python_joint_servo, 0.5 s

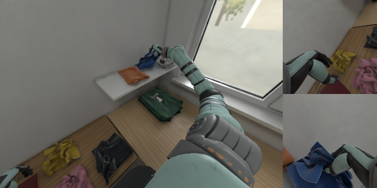R joints 17 69 17 90 85 -44 5, 542 -537 1311, 72 3 -69, 69 3 72, 6, tips 15 24 105, 18 42 105, 4 42 105. L joints 81 83 -105 137 47 -58 102, 376 234 1052, 0 0 -100, -98 21 0, 36, tips 13 -15 105, 18 -64 105, 3 -64 105. Torso joints 391. Base. Head -40 40. Camera 64 -56 1532, 58 -49 -65, -64 -76 1
right.servo_j([0.292, 1.201, 0.302, 1.565, 1.491, -0.768, 0.083])
right.gripper.move(0.006)
right.move_thumb(0.015, 0.024, 0.105)
right.move_index(0.018, 0.042, 0.105)
right.move_middle(0.004, 0.042, 0.105)
left.servo_j([1.418, 1.442, -1.827, 2.391, 0.816, -1.011, 1.776])
left.gripper.move(0.036)
left.move_thumb(0.013, -0.015, 0.105)
left.move_index(0.018, -0.064, 0.105)
left.move_middle(0.003, -0.064, 0.105)
torso.move(0.391)
base.move(0.000, 0.000, 0.000)
head.move(-0.700, 0.700)

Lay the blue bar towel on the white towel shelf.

right.servo_j([0.033, 1.075, 0.482, 1.725, 1.496, -0.656, -0.038])
right.gripper.move(0.000)
right.move_thumb(0.014, 0.049, 0.097)
right.move_index(0.016, 0.027, 0.098)
right.move_middle(0.004, 0.036, 0.101)
left.servo_j([1.419, 1.440, -1.827, 2.389, 0.817, -1.011, 1.775])
head.move(-0.698, 0.700)
